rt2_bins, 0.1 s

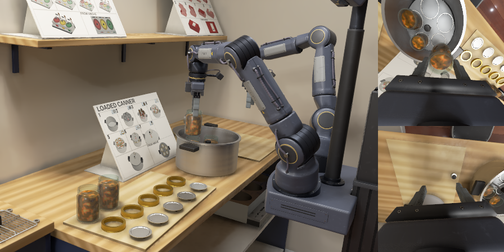R 431 -339 232, 0 0 -100, -17 99 0, 76. L 510 61 248, 0 0 -100, -53 84 0, 63. Base. Camera -241 1505 613, 46 -85 -25, -87 -49 7

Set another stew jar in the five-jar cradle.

0 128 128 128 128 128 128 80 127 124 128 128 128 128 144 128 128 128
